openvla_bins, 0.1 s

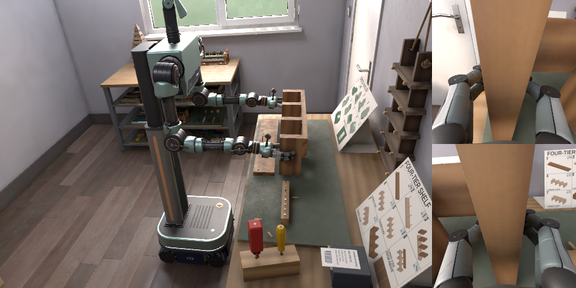R 345 38 1546, 98 13 -15, -19 52 -84, 26, tips 0 -22 145, 12 21 146, -12 21 146. L 447 -233 1984, 98 13 -14, -19 52 -83, 26, tips 0 22 145, 12 -21 146, -12 -21 146. Base. Camera 1784, -10 -86 -51

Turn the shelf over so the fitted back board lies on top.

128 128 128 128 128 128 24 128 128 128 128 128 128 128 128 128 128 128 128 128 128 128 23 128 128 128 128 128 128 128 128 128 128 128 128
